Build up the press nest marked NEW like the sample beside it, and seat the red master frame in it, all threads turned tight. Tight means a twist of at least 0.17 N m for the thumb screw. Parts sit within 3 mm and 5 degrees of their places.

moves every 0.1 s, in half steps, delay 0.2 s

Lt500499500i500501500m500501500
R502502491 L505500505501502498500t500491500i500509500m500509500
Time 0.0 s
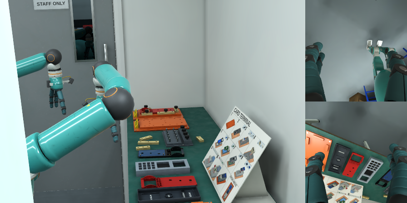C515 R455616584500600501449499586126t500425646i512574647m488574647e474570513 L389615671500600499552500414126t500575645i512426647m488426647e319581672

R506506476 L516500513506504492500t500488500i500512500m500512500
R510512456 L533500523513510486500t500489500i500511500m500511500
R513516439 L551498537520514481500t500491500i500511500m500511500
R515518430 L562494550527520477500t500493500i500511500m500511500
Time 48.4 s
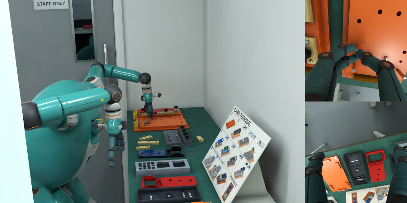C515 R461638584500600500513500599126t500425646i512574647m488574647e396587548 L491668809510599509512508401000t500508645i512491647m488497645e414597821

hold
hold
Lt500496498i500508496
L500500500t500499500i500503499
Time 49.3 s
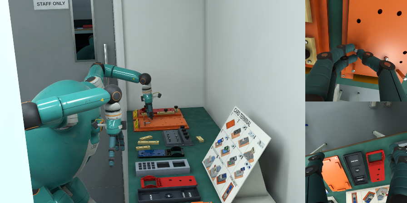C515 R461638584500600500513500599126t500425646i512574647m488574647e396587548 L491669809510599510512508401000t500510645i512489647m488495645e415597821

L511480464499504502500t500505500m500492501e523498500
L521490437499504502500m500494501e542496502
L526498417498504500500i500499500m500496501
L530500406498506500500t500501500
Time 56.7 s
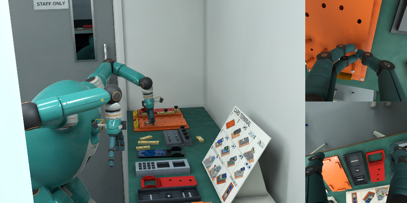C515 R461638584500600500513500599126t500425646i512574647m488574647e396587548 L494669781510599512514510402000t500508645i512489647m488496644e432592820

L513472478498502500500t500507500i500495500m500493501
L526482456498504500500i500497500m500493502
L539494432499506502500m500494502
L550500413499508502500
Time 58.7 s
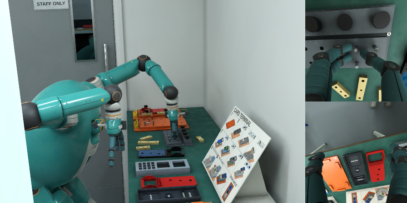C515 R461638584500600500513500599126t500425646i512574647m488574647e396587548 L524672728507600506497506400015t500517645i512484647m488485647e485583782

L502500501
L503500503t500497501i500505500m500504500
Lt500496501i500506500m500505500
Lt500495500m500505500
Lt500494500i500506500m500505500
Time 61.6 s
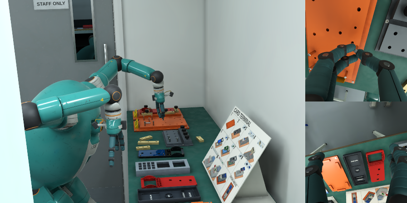C515 R461638584500600500513499599126t500425646i512574647m488574647e396587548 L508661781508599511524509403000t500508645i512491647m488497644e443588816

L499526502
L500516500
hold
hold
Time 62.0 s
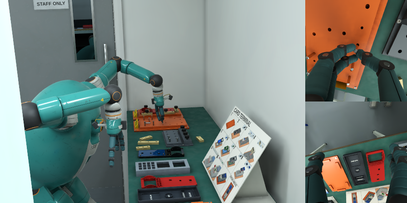C515 R461638584500600500513500599126t500425646i512574647m488574647e396587548 L507667783508599512525510404000t500508645i512491647m488497644e443589816

hold
hold
hold
L501498498
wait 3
L502504500500512500500
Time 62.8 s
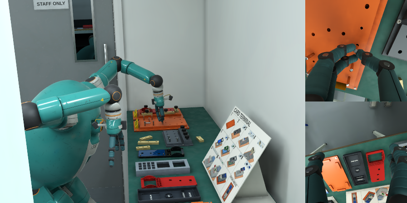C515 R461638584500600500513500599126t500425646i512574647m488574647e396587548 L507667782508599512525510404000t500508645i512491647m488497644e443589816

L502508500502524501500
L500508500502518501500
L500506500t500494498i500511495
L498506500500502500500
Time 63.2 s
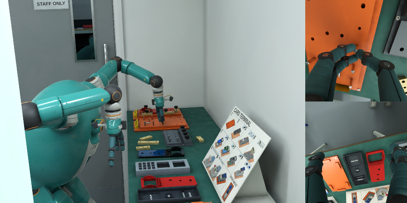C515 R461638584500600500513500599126t500425646i512574647m488574647e396587548 L508668782509599512514511402000t500508645i512491647m488497644e444589816

L498506500
L498506500
L500506500
hold
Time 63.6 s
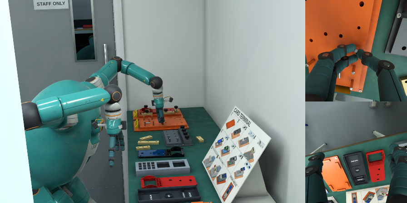C515 R461638584500600500513500599126t500425646i512574647m488574647e396587548 L507669782509599512513511401000t500508645i512492647m488497644e444589816

hold
hold
Lt500497499i500505498
L500500500t500499500i500501500m500500501
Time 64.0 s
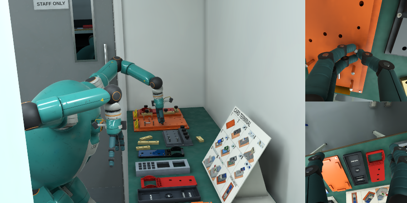C515 R461638584500600500513500599126t500425646i512574647m488574647e396587548 L507669782509599512513511401000t500508645i512492647m488497644e444589816

Lt500502500i500499500m500498500
L500496500t500503500i500497500m500497500
L500482500t500504500i500496500m500495500
L501470496t500507500i500494500m500492501
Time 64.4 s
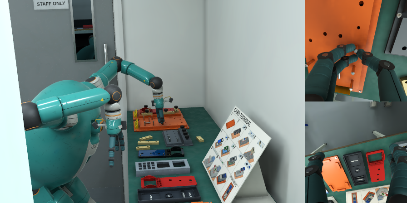C515 R461638584500600500513500599126t500425646i512574647m488574647e396587548 L507669782509599512513511401000t500510646i512490647m488496644e444589816

L503472481498502500500m500492502
L506480459m500493502
L510490434499506502500i500499499m500495501
L512498410499508502500e564474467
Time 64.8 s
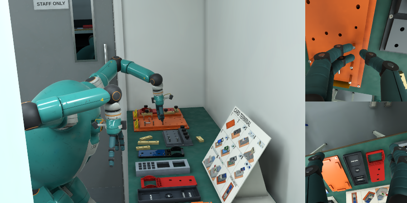C515 R461638584500600500513500599126t500425646i512574647m488574647e396587548 L508664779509599511513510401012t500516646i512485647m488489645e443589816

L513502398496508501500
L513500396496508501500
L511502396497510503500
L513502396497510503500
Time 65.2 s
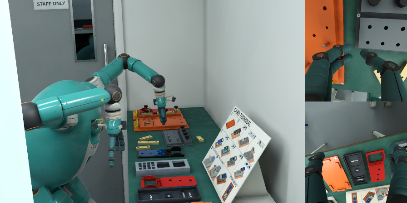C515 R461638584500600500513500599126t500425646i512574647m488574647e396587548 L510663760509599509507508401015t500517646i512484646m488485646e456584809

L513502398497508503500e570480433
L513502404497508503500e561482433
L511504421496508501500e549492442
L507512440e537500458
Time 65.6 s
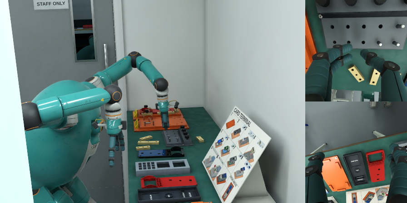C515 R461638584500600500513500599126t500425646i512574647m488574647e397587548 L513663738507599507500507400015t500517646i512484646m488485646e472580796

L504526466498502500500e524504473
L501536487
L502534500
L500526500
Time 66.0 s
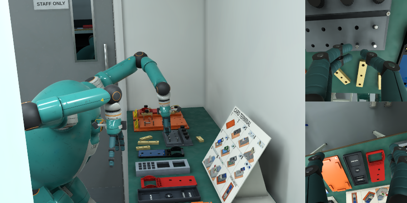C515 R461638584500600500513500599126t500425646i512574647m488574647e396587548 L514667727507600506497506400015t500517646i512484646m488485646e481579786

hold
L500504500
hold
hold
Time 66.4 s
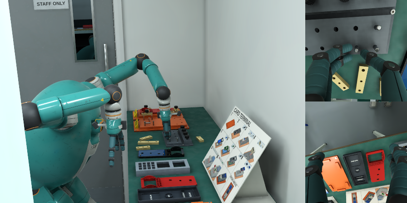C515 R461638584500600500513500599126t500425646i512574647m488574647e396587548 L515672727507600506497506400015t500517646i512484646m488485646e483582785

Lt500495499i500503500m500503500
Lt500494499i500504500m500504500
Lt500494500
Lt500495500i500504500m500504500
Lt500496500i500504500m500504500
Lt500495500i500504500m500504500
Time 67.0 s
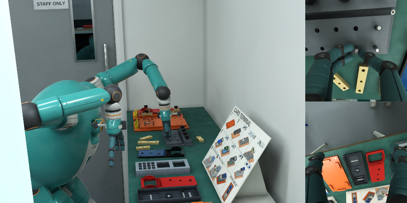C515 R461638584500600500513500599126t500425646i512574647m488574647e396587548 L515672727507600506497506400007t500512645i512487646m488488646e483582785

Lt500499500i500502500m500504500
Lt500501500i500499500m500504500
Lt500498499i500502499m500500499
Lt500494497i500505498m500501499
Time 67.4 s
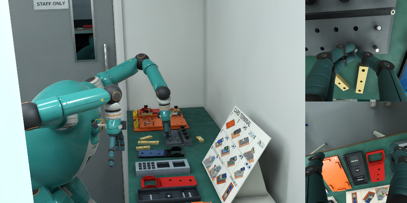C515 R461638584500600500513500599126t500425646i512574647m488574647e396587548 L515672727507600506497506400001t500509646i512489647m488492646e483582785

Lt500490496i500507497m500503498
Li500508497m500504498
L500496500
L500482500
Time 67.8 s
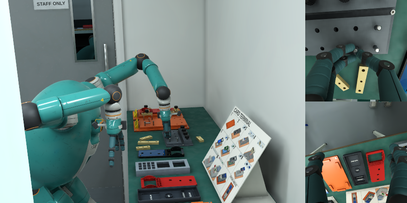C515 R461638584500600500513500599126t500425646i512574647m488574647e396587548 L515672727507600506497506400000t500507645i512489647m488494645e483582785

L500464502i500509497
L502450508t500494498
L505446519500498500500
L512460548501494498500
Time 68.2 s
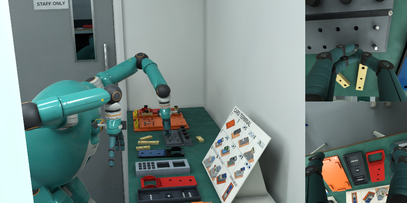C515 R461638584500600500513500599126t500425646i512574647m488574647e396587548 L515668727507600506497506400000t500506645i512489647m488496644e481580786

L517482576501490498500
L522496595502486500500e457506548
L525500605504484499500
L527500607503484497500
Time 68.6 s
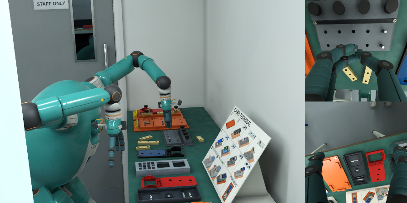C515 R461638584500600500513499599126t500425646i512574647m488574647e396587548 L517660737508600506502506400000t500506645i512489647m488496644e475579793

L525502607503484497500
L525500607504486499500
L525498605504486499500
L522498594503486497500t500495498m500501500e472506520
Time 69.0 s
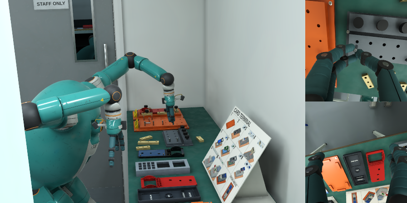C515 R461638584500600500513499599126t500425646i512574647m488574647e396587548 L522660760508599509513507401000t500506645i512489647m488496644e465582803

L518502580503488497500t500498499i500507497m500499501e479502514
L514514554502492500500t500499499
L508528531
L505532511t500497499i500506498
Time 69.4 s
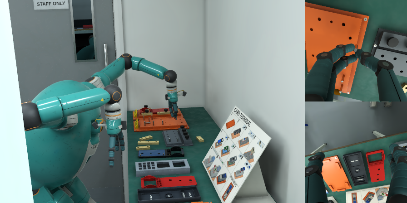C515 R461638584500600500513500599126t500425646i512574647m488574647e396587548 L527660780508599511523509403000t500506645i512489647m488495645e459584808

L500528502i500505498
L500516500
hold
hold
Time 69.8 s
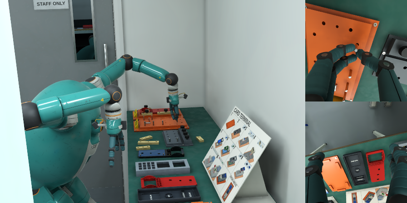C515 R461638584500600500513500599126t500425646i512574647m488574647e396587548 L528666784508599512525510404000t500508645i512490647m488495645e460586808

hold
L500500500496504501500
L502502501490508502500
L502502501489512505500
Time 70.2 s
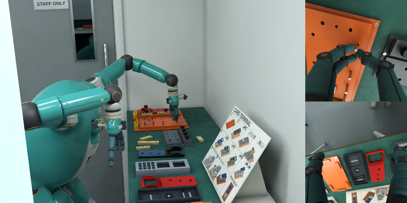C515 R461638584500600500513500599126t500425646i512574647m488574647e396587548 L528666784508599512524509403000t500507646i512490647m488495645e460586808

L502502501491512504500
L500504500495508503500
L498506500
L498506500
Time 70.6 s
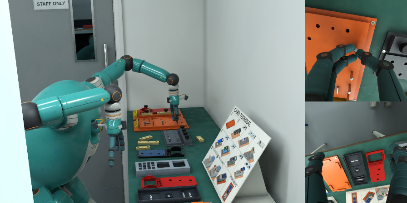C515 R461638584500600500513500599126t500425646i512574647m488574647e396587548 L529667784505600504516503401000t500507646i512490647m488495645e460586808

L498506500
L498506500
L500506500
L500506500
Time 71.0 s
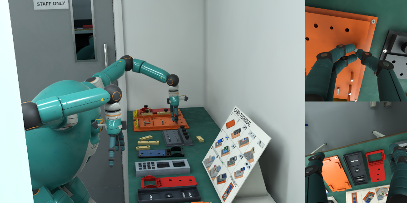C515 R461638584500600500513500599126t500425646i512574647m488574647e396587548 L528668784505600504516503401000t500507646i512490647m488495645e460587808

Lt500496498i500506498m500501500
Lt500495498i500507498
Lt500494497i500508497m500502499
Lt500496498i500506498
L500502500t500499500i500502500m500501500
L500500500t500501500i500499500m500498500
L500498500t500503500i500498500m500497500
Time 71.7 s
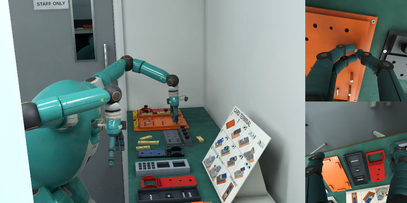C515 R461638584500600500513500599126t500425646i512574647m488574647e396587548 L528669784505600504516503401000t500507645i512489647m488496645e460587808

L500494500t500504500i500497499m500495500
L500482498t500505500i500496500m500495501
L500472494t500507500i500494500m500492501
L500474477i500497500
L499482457500504500500i500499500m500495501
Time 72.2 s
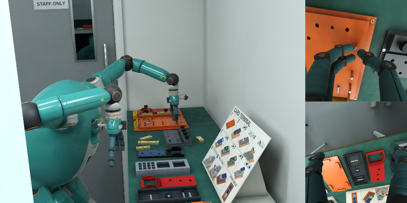C515 R461638584500600500513500599126t500425646i512574647m488574647e396587548 L528666784505600504516503401006t500512645i512486647m488491645e459586808

L497492431502506500500i500501500
L495498408502508500500e536482470
L495500398502508500500m500499500
L496500396500508500500
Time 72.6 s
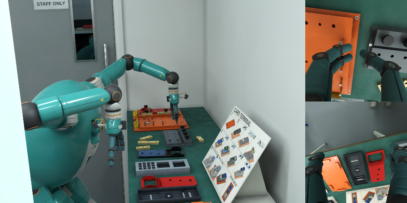C515 R461638584500600500513500599126t500425646i512574647m488574647e396587548 L528663773506600504513504401014t500516645i512484647m488486646e461585807

L496502394500508500500
L494502394500508500500
L494502394500508500500e549486442
L494502396500508500500e548484436
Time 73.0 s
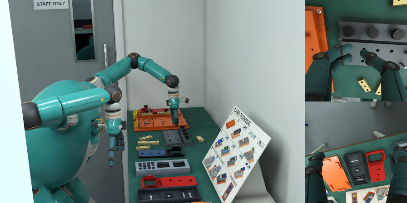C515 R461638584500600500513500599126t500425646i512574647m488574647e396587548 L527663747506600505506505400015t500516645i512484647m488485646e474581795

L495500400502508500500
L497502406500508498500
L497508424500506498500
L496514445500506500500
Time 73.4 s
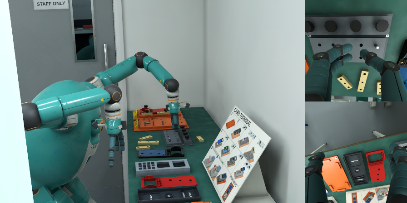C515 R461638584500600500513500599126t500425646i512574647m488574647e397587548 L526663728507600506501506400015t500516645i512484647m488485646e482579784

L498524469
L499536488
L500536500
L500526500e506506492
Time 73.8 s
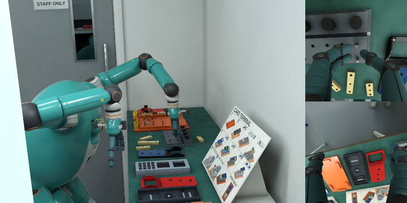C515 R461638584500600500513500599126t500425646i512574647m488574647e396587548 L525667718507600506497506400015t500516645i512484647m488485646e488580775

L500514500
hold
hold
hold
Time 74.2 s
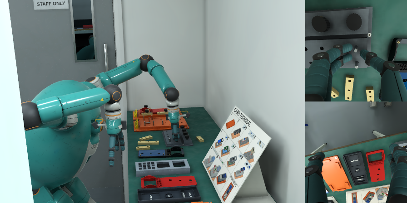C515 R461638584500600500513500599126t500425646i512574647m488574647e396587548 L525672718507600506497506400015t500516645i512484647m488485646e489582774

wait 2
L500498502
Lt500496500i500504500m500504500
Li500505500
Lt500496500i500505500m500505500
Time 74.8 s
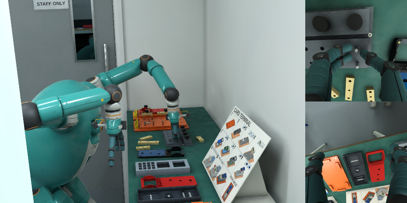C515 R461638584500600500513500599126t500425646i512574647m488574647e396587548 L526672718508600506497506400014t500516645i512485647m488485646e489582774

Lt500496500i500505500m500505500
Lt500496500i500505500m500505500
Lt500496500i500505500m500505500
Lt500501500i500501500m500505500
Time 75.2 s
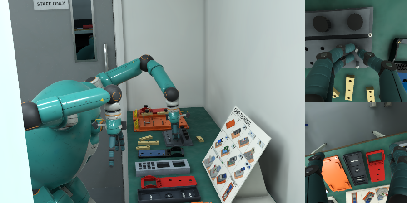C515 R461638584500600500513500599126t500425646i512574647m488574647e396587548 L526672718507600506497506400004t500511645i512490647m488490647e489582774

Lt500498499i500503498m500501499
Lt500494497i500505497m500502498
Lt500491496i500507497m500503497
L500498500
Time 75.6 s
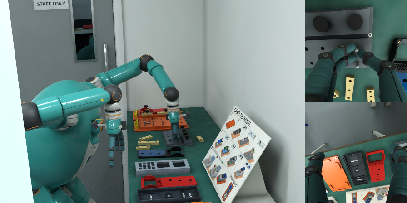C515 R461638584500600500513500599126t500425646i512574647m488574647e396587548 L526671718508600506497506400001t500511645i512491647m488495646e489582774

L500484500i500507497
L500466502i500508497
L501450506
L502444516500498500500
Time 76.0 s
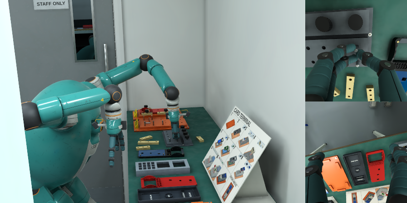C515 R461638584500600500513500599126t500425646i512574647m488574647e396587548 L526669718508600506497506400000t500508644i512491647m488497644e489582774

L505460544500496500500
L508482570500494500500
L509496593502492500500e461500557
L510498603502490500500e457502558
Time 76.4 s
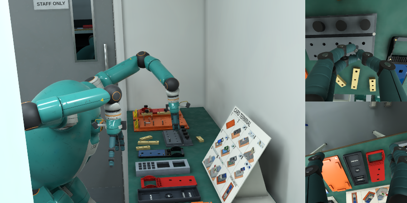C515 R461638584500600500513499599126t500425646i512574647m488574647e396587548 L526660725508600506499506400000t500508644i512491647m488497644e485578779

L513498606502490500500e455508559
L513500608502490500500e456512555
L511502607502490500500e455514551
L511500607500490500500e456514546
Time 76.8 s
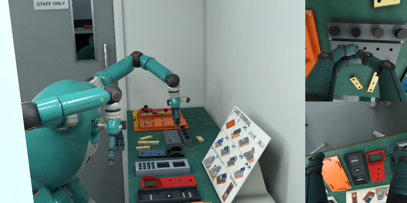C515 R461638584500600500513499599126t500425646i512574647m488574647e396587548 L529659747507599507506506400000t500508644i512491647m488497644e476579792

L511500607500490500500e458512539
L511498607502492500500
L510500605502492500500
L512498604502490500500
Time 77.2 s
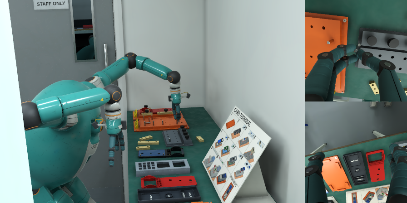C515 R461638584500600500513499599126t500425646i512574647m488574647e396587548 L531660770507600507514506401000t500508644i512491647m488497644e466582802

L511500607502490500500
L510500603502490500500t500495498i500509496
L509500591502492500500
L509502574501494498500
